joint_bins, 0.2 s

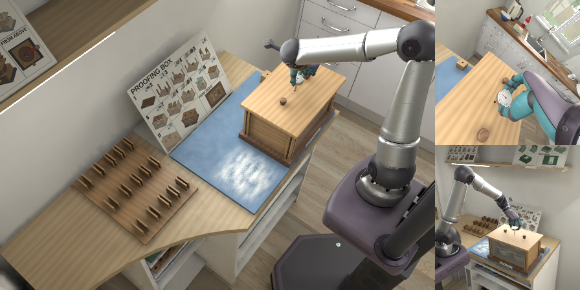R joints 42 23 41 105 122 -66 -68, 482 -171 277, 0 0 -100, 7 -100 0, 37, tips 16 22 124, 23 74 125, 6 73 125, -10 43 56, -22 42 51. Torso joints 812. Base. Camera 28 737 1283, 39 -42 -82, -74 -67 -1

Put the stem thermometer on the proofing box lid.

126 132 126 131 124 131 134 59 128 128 128 128 128 128 128 128 128 128 128 128 128 128 128 128 128 128 128
